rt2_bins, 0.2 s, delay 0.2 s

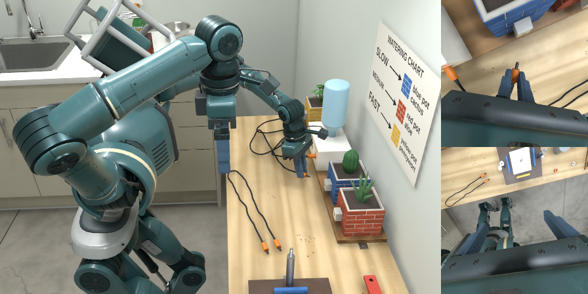R 296 -293 1301, 0 0 -100, 0 -100 0, 110. L 528 113 922, 19 -13 -97, -58 -82 0, 12. Base. Camera 308 -950 1744, -2 83 -56, 100 0 -4

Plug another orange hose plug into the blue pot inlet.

0 128 128 128 128 128 128 0 133 114 125 129 128 168 254 128 128 128
